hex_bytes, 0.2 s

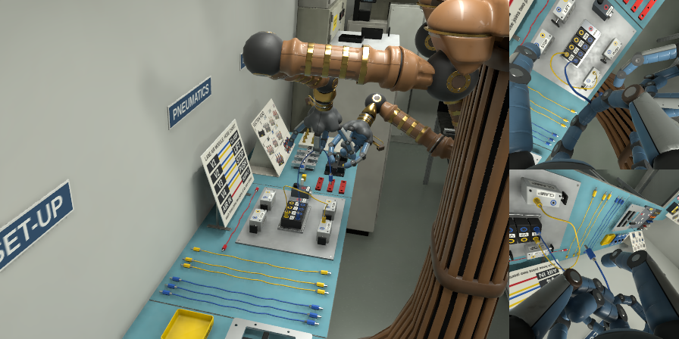R 337 744 1592, -52 62 -60, -41 -79 -46, 0, tips 0 25 140, 29 0 179, 0 -20 100, -30 0 179. L 256 685 1564, 7 97 24, 38 -24 89, 0, tips 0 7 163, 115 0 177, 0 -8 163, -116 0 177. Base. Camera 1071, 1 44 90, 100 -2 0

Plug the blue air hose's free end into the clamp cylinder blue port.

800800800800800800FFF800800800800800800800800800800800800800800800800800800FFF800800800800800800800800800800800800800800800
